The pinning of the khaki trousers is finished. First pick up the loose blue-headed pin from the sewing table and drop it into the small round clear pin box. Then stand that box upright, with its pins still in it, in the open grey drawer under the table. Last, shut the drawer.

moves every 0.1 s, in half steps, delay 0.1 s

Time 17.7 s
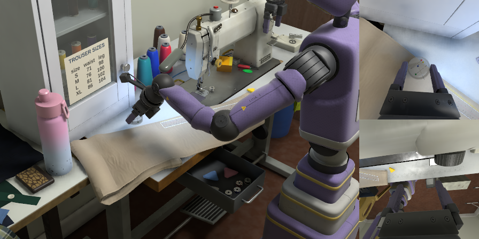C534 R587678651500600500565500576068e640644638 L471710556451581532554500584047e536679504

L513496494500500486500
L520496488501500478500
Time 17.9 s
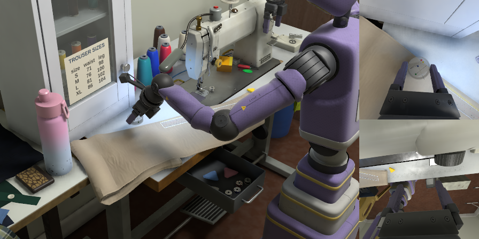C534 R587678651500600500565500576068e640644638 L471710556454583532554498584047e536679504

L524498487499502472500
L526496487500502470500
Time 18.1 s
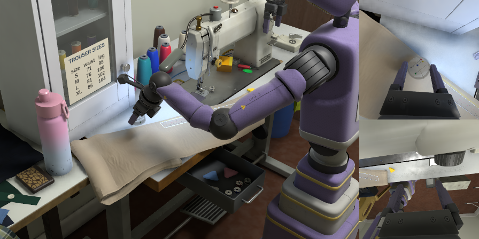C534 R587678651500600500565500576068e640644638 L473710554462587532554493584047e535678504

L528496485500502468500
L526496485500502468500
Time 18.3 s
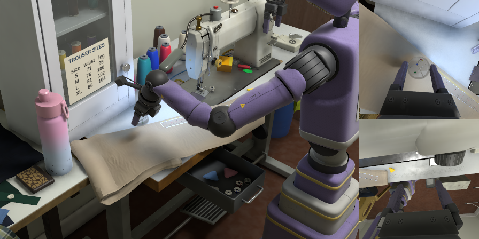C534 R587678651500600500565500576068e640644638 L476710553473591532553486584047e534677505

L526494487500502468500
L526494487499502472500
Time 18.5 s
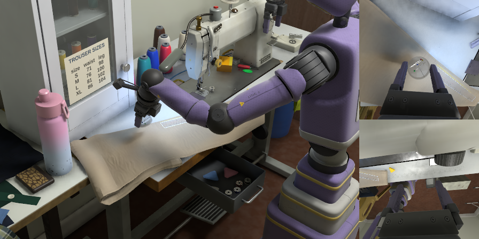C534 R587678651500600500565500576068e640644638 L479709552485593532552480583047e533675506

L524496489499500476500
L517496492500500482500
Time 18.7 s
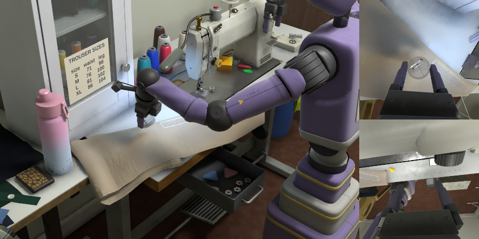C534 R587678651500600500565500576068e640644638 L481709550495595532550475583047e532673507

L511496495501500488500
L508498497501500494500
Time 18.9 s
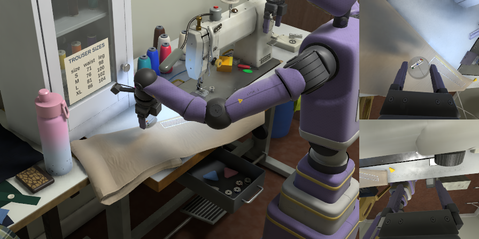C534 R587678651500600500565500576068e640644638 L482709550501595532548471583047e532673508

hold
hold
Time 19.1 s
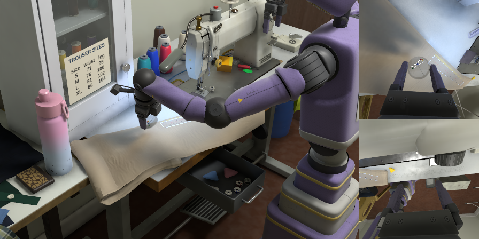C534 R587678651500600500565500576068e640644638 L483709550503595533548470583047e531672508

L504498498498500500500
hold
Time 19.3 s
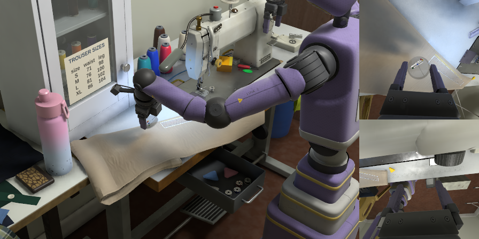C534 R587678651500600500565500576068e640644638 L483709550503595532548471583047e531672508

hold
L509498495501500492500
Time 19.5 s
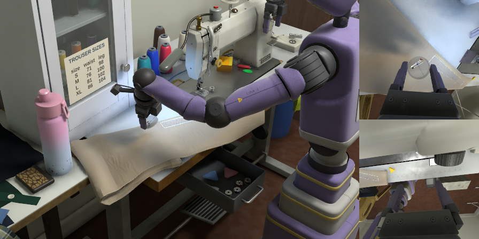C534 R587678651500600500565500576068e640644638 L483709550503595532548471583047e531672509

L515498492502500486500
L521500490500502480500
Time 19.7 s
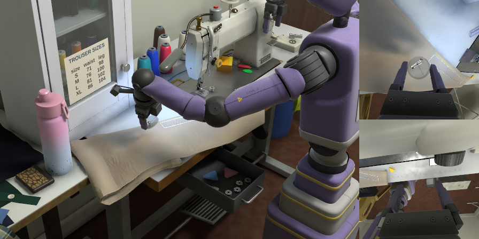C534 R587678651500600500565500576068e640644638 L483709549507594532546469583047e531672509

L526500489499502476500
L526500489499500476500
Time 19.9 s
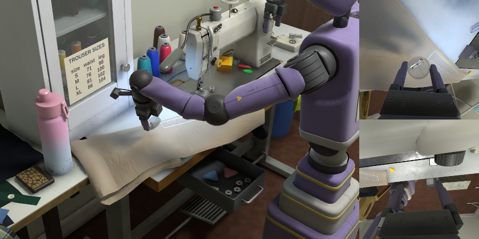C534 R587678651500600500565500576068e640644638 L486709548515594532544465582047e531671510

L524500489501500478500
L519500492500500484500
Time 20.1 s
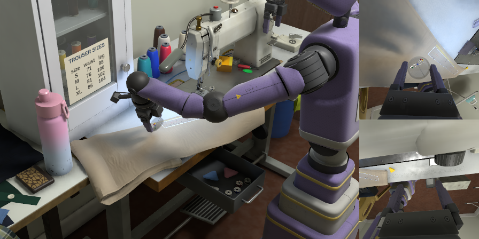C534 R587678651500600500565500576068e640644638 L488709547523592532541461583047e530670511

L513498495499500492500
L510498497498500496500
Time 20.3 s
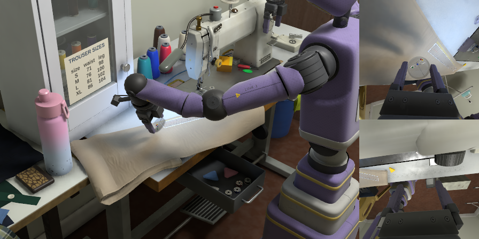C534 R587678651500600500565500576068e640644638 L489709546528591532539459583047e529669512

L508498497500500496500
hold
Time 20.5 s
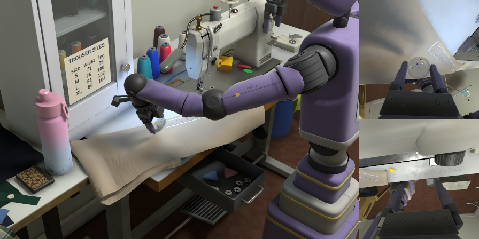C534 R587678651500600500565500576068e640644638 L490709546530590531538459583047e529669513

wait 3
L506498499
hold
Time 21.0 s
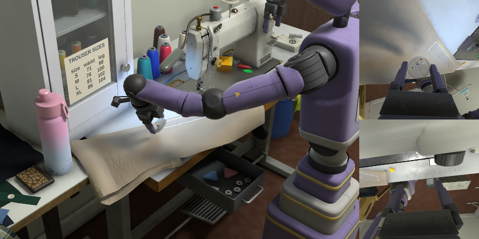C534 R587678651500600500565500576068e640644638 L490709546530590532538458583047e529668513

L506496499
hold
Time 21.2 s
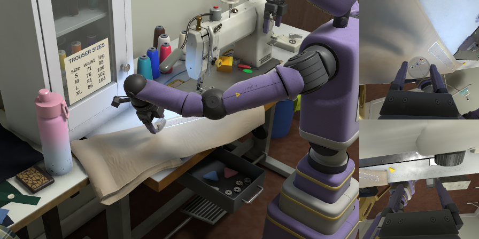C534 R587678651500600500565500576068e640644638 L490709546530590532538458583047e529669513

hold
hold
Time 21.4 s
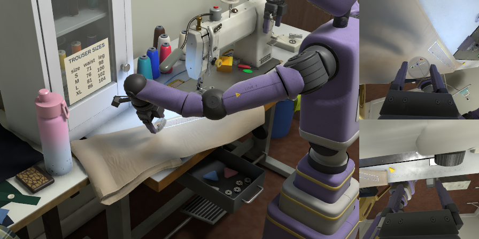C534 R587678651500600500565500576068e640644638 L490709546530590532538458583047e529669513

L515500492501502508500
L526502485504506517500
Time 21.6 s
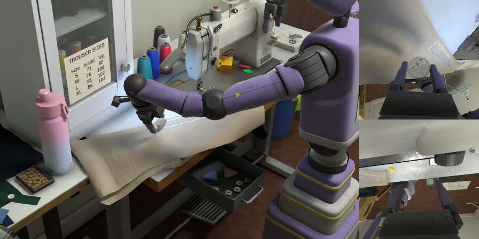C534 R587678651500600500565500576068e640644638 L490709546529590532538458582047e529669513

L539502477505510523500
L546502471507512527500e538524418
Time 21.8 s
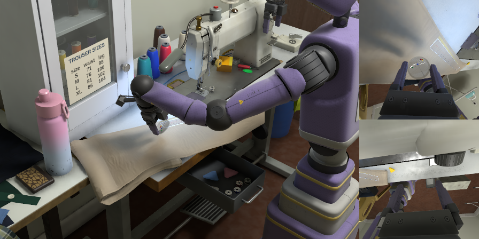C534 R587678651500600500565500576068e640644638 L493710544523592532544460581047e532673506

L548504470507514529500
L550504468507516529500
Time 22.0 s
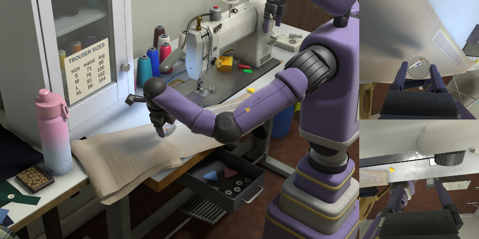C534 R587677651500600500565500576068e640644638 L498710541514593534552464578047e536676497

L550504468509516529500
L550502470509514529500
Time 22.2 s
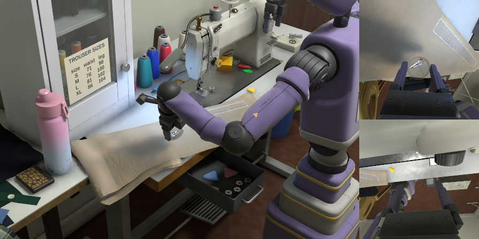C534 R587678651500600500565500576068e640644638 L503710537506593535560469573047e542676487

L552502472507514529500
L552502472507516529500
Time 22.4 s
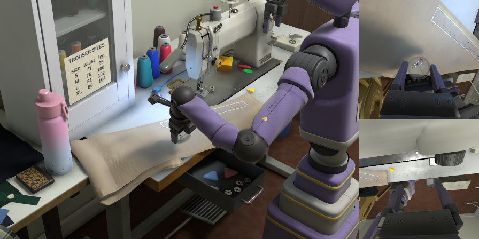C534 R587678651500600500565500576068e640644638 L509711534497592538567474569047e548676479

L548502470508516531500
L548504470508514531500
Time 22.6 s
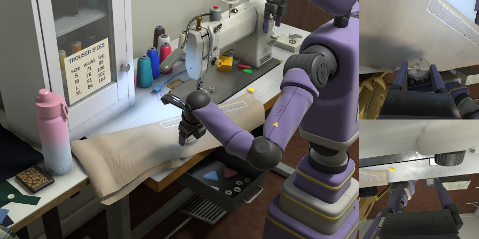C534 R587678651500600500565500576068e640644638 L514711531489590541574480564047e556677473

L550506470507512529500
L550510472505510527500
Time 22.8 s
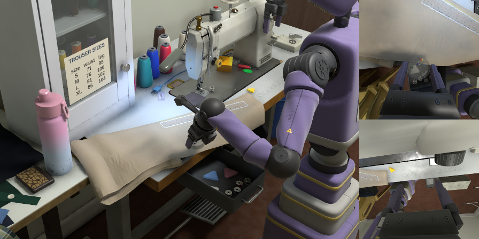C534 R587678651500600500565500576068e640644638 L519712528480587545579488560047e567680470

L555524480503500525500
L558540489504488521500e611522517
